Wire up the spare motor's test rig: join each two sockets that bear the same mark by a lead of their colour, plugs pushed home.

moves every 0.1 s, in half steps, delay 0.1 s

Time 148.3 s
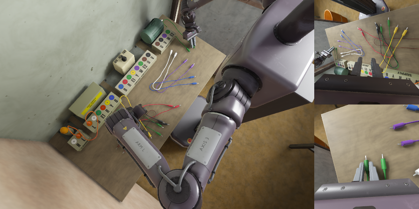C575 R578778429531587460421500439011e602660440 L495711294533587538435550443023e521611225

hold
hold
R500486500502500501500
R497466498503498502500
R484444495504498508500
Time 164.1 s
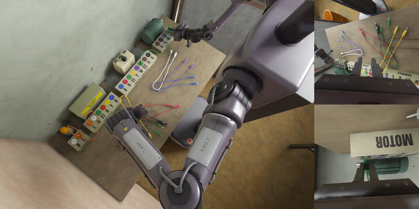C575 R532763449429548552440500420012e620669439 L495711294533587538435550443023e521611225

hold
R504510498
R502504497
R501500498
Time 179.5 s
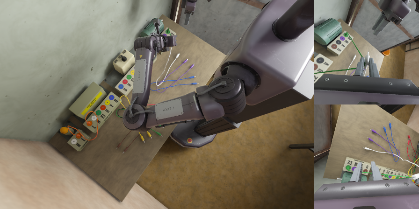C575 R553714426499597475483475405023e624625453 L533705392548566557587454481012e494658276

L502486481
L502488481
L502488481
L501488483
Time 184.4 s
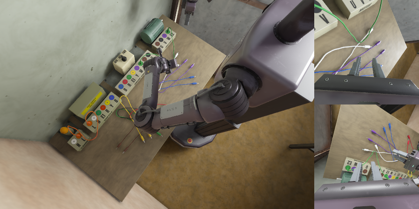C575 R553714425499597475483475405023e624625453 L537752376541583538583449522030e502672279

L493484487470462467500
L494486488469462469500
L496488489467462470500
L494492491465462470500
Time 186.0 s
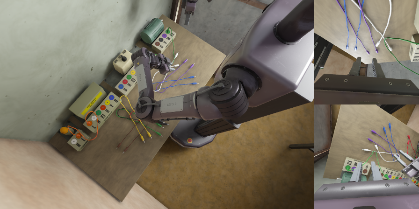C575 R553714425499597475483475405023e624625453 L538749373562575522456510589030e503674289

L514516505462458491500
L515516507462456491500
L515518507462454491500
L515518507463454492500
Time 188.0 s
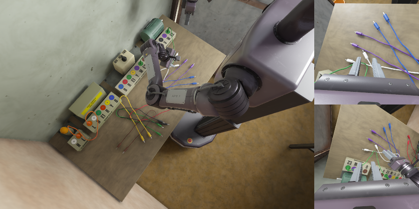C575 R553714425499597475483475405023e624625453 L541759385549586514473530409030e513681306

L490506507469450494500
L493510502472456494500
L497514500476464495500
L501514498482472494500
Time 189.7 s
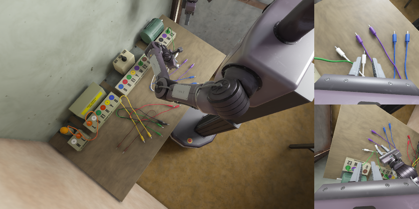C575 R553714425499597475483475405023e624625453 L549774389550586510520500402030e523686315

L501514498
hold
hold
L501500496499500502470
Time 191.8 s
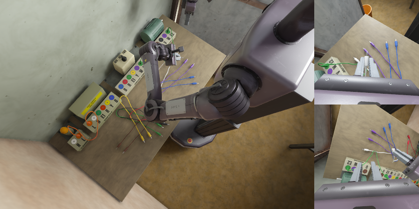C575 R553714425499597475483475405023e624625453 L544732382557573536508539408011e510682284

L486396479550512498500
L484396478551510499500
L481396475550508500500
L481396473550508500500
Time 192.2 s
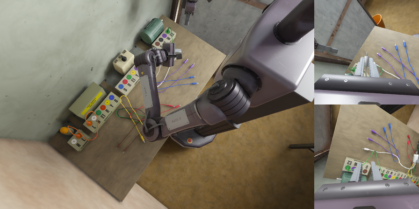C575 R553714425499597475483475405023e624625453 L541709377561556556501570429011e510678266

L479396471550508503500e512478431
R501502498 L477396470549508505500e516478437
L477394467549506505500
L474392465548506506500
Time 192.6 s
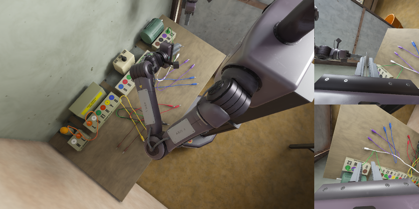C575 R553714425499597475483475405023e624625453 L536686371563535570495591459011e513672251

L472392461547506508500
L472392458544504508500
L470392457543502510500
L470392457542502512500
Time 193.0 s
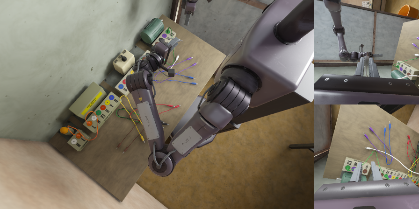C575 R553714425499597475483475405023e624625453 L529662362563516576487599490011e517664239

L468390453540504510500
L468390450537504511500
L466392449536502512500
L466396449534500511500
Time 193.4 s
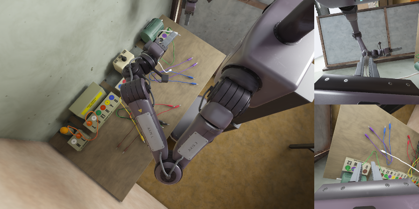C575 R553714425499597475483475405023e624625453 L522638351564501577477596517011e521664236

L469406451530500510500
L473418457526500509500
L480440467518500506500
L487462477512500504500
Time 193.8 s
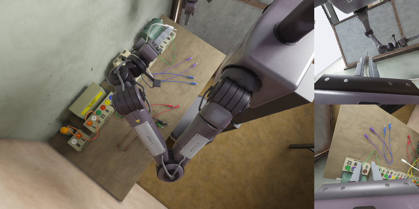C575 R553714425499597475483475405023e624625453 L516620342564492576471589534011e520666237

L494480488
L501494496502500501500
hold
hold
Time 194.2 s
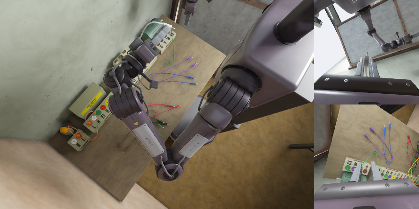C575 R553714425499597475483475405023e624625453 L515617340564491576470588536011e520666238

hold
hold
L504502501
hold
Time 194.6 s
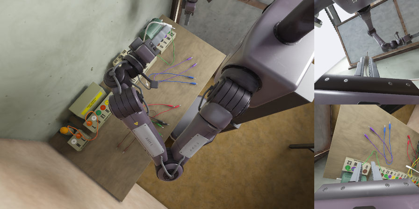C575 R553714425499597475483475405023e624625453 L515617341564491576470588536011e520666238

hold
hold
hold
hold
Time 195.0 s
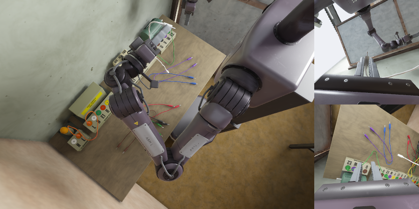C575 R553714425499597475483475405023e624625453 L515617341564491576470588536011e520666238

hold
hold
L494502488496498502500
L487504475488494503500
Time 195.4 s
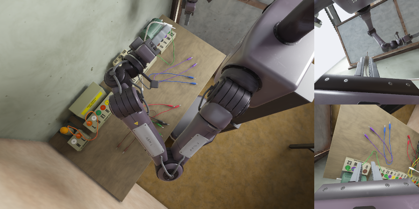C575 R553714425499597475483475405023e624625453 L515617340564492577469588535011e520665237

L473504459481486505500
L461504445478480506500
L451502432483474502500
L440500427492470501500e531490473
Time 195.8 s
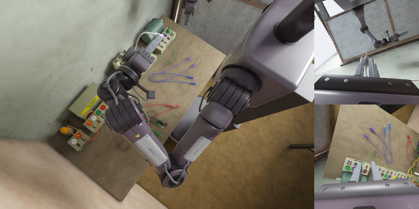C575 R553714425499597475483475405023e624625453 L506618328551505586463591517011e523661232

L434498425501468498500e544490466
L433496423508466496500e549498469
L433494423512466494500e551506476
L431494422514468491500e544510486
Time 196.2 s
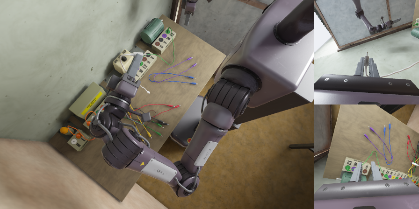C575 R553714425499597475483475405023e624625453 L490617311528500596462592511011e534661226

L432494421516470489500e532514494
L434494419516470489500
L435496420514470488500e525506494
L438498420511472486500e527494488
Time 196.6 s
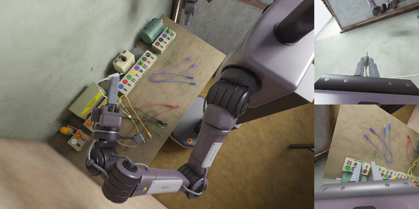C575 R553714425499597475483475405023e624625453 L475615293505487599468594514011e540663224

L444498419508472483500e520494490
L445498420508472483500e511498496
L448500423505472484500
L450502424505470481500
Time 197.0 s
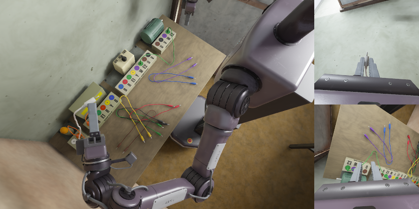C575 R553714425499597475483475405023e624625453 L462615275482483597477596513011e544662223

L453504426506470482500
L456508426508472483500
L459512428509472484500
L461516430511470486500
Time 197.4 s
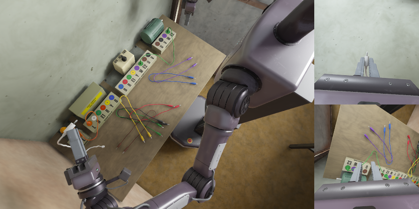C575 R553714425499597475483475405023e623625453 L451617259459481589487598515011e545663223

L463526429513470487500
L468538433516472489500e520526510
L472564444512474494500
L479590459505476496500
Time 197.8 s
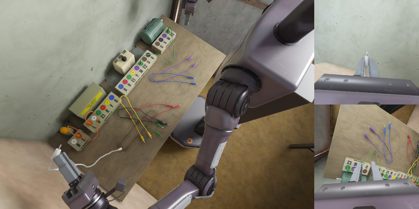C575 R553714425499597475483475405023e623625453 L443626244439477576491597522011e549669225

L489608482492478497500
L499616504480480500500
L505618519468484503500
L508614529462486504500
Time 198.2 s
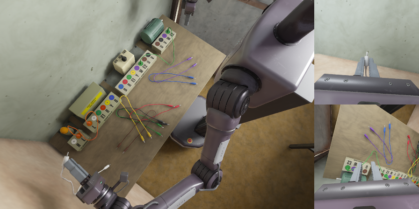C575 R553714425499597475483475405023e623625453 L441651243428487568489599507011e559676230

L508610536458488506500e548506506
L506606538454490508500
L504604538452492511500
L501602538450496512500
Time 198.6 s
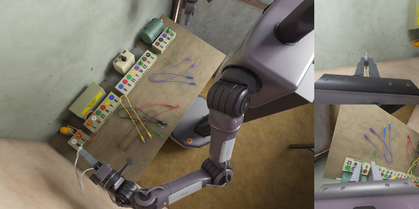C575 R553714425499597475483475405023e623625453 L442675252423505563483595472011e568677231

L498598542450500512500
L498596542449502514500
L496594542449506514500
L493592545449508514500
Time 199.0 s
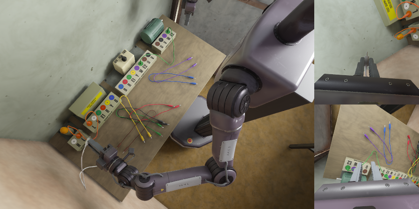C575 R553714425499597475483475405023e623625453 L441697261423521560473575439011e569677231

L490590546449510514500
L486588547451514515500e468492489
L484588551452516514500e457492490
L480588553453518515500
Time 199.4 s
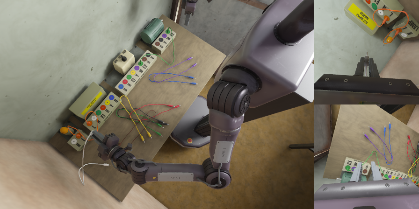C575 R553714425499597475483475405023e623625453 L437717272426535557459544420011e563675229

L473588555455518513500
L468588559459518511500
L463588562464516508500
L460588562468514506500
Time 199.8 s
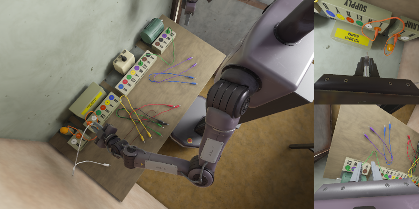C575 R553714425499597475483475405023e623625453 L430737286430546554445513417011e548678233

L460584555476512505500
L466576545484508501500
L480560530490504500500
L491542516
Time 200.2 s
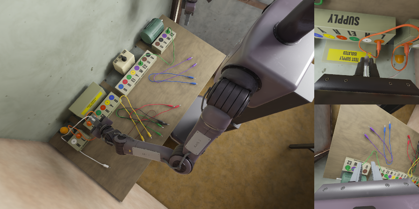C575 R553714425499597475483475405023e624625453 L422753295433553552439501420011e535683244

L499522504
L502506501
hold
hold
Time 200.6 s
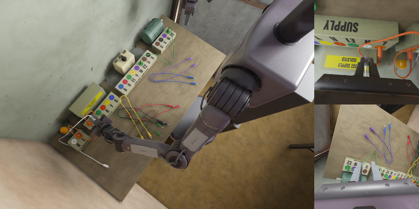C575 R553714425499597475483475405023e624625453 L421756296433553552439500420011e533684246

hold
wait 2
L501498498
hold
hold
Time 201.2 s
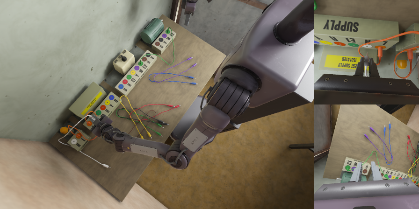C575 R553714425499597475483475405023e624625453 L421756296432553552439500420011e533683246

hold
L504508501500502500500
L504516501499504502500
L504518501
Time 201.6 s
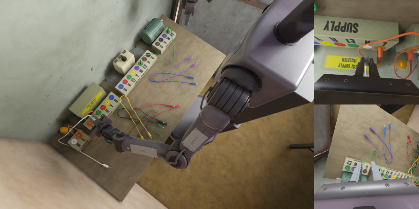C575 R553714425499597475483475405023e624625453 L421757296433553553438500421011e533684247

L503514500
L502512501
L503514500
L501512498
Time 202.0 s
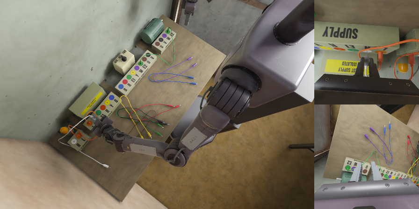C575 R553714425499597475483475405023e624625453 L421760297433552553438500422011e532684248

L502514497
L502516497
L504520498
hold
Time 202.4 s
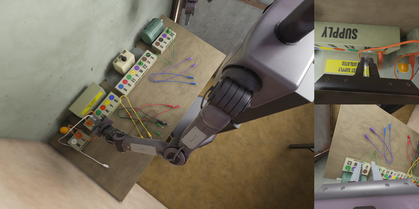C575 R553714425499597475483475405023e623625453 L421760297432550553438499422011e531685249

hold
hold
L503496500
L499478502
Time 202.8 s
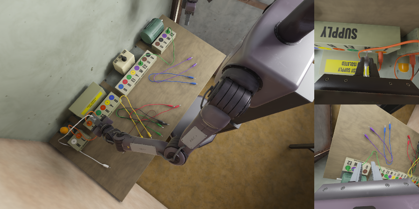C575 R553714425499597475483475405023e623625453 L421760297433552553438499421011e532685249

L496484502
L505506496
L521512486
L533504477
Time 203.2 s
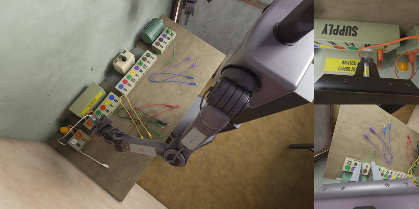C575 R553714425499597475483475405023e624625453 L422759296433553552438500421011e533684247

L539500472
L539500472
L537502471
L536500472
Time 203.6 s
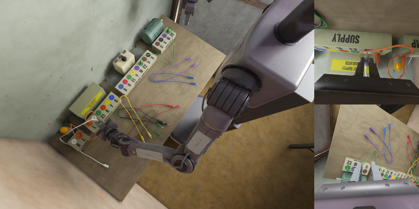C575 R553714425499597475483475405023e624625453 L430759289433553552438500421011e540683241

L533494477
L523488483
L508474493
L495466506
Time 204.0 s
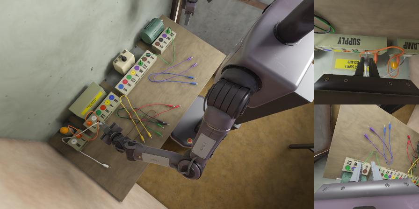C575 R553714425499597475483475405023e623625453 L435756286433553553438500421011e545680236

L481468515
L473478522
L467488527
L467498527
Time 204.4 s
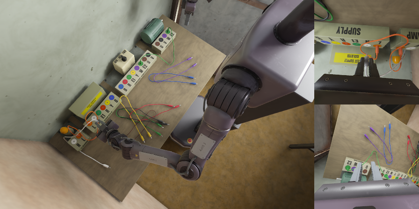C575 R553714425499597475483475405023e623625453 L429751291433553553438500422011e541680238

L468508526
L472518524
L479526517
L487526510
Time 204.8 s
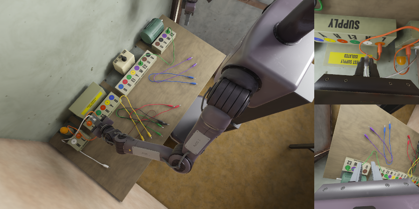C575 R553714425499597475483475405023e624625453 L422754296433553553438500422011e534683244

L496516505
L502506501
hold
hold
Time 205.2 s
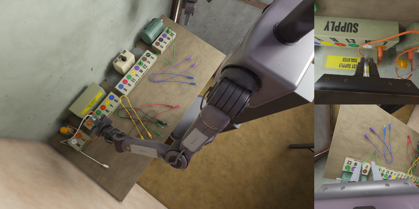C575 R553714425499597475483475405023e624625453 L421756296433553553438500422011e533683246

L500508500504502505500
L501514498506504512500
L501516498
L503514500502500504500
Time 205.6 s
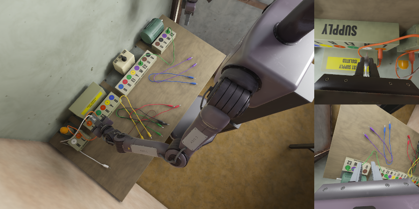C575 R553714425499597475483475405023e624625453 L421758296432548555437499423011e533685248

L503512500
L503512500
L501512498
L503512500
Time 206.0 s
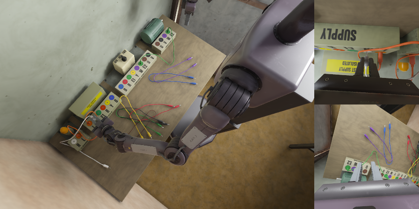C575 R553714425499597475483475405023e624625453 L421760296431546556437498422011e532685250

L504516498
L504518498
L501510498
hold
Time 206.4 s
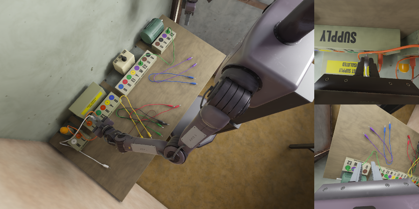C575 R553714425499597475483475405023e623625453 L421761297431546556437498423011e532686251

hold
hold
L502506497498502496500
hold
L502506497498502499500
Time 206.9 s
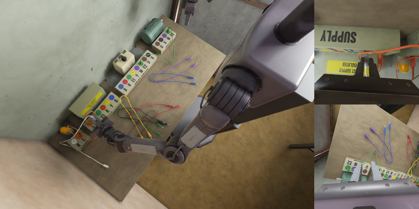C575 R553714425499597475483475405023e623625453 L421761296432547556436499423011e531685250

L502510497
hold
hold
hold
L501506498498502499500
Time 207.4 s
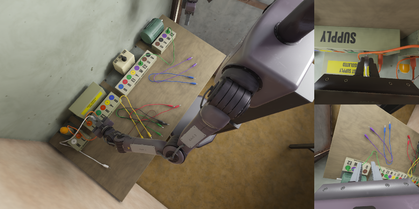C575 R553714425499597475483475405023e623625453 L421762296432546557435499424011e531685251

L501504498
L501504498498502499500
L502508497
L502508497498500499500
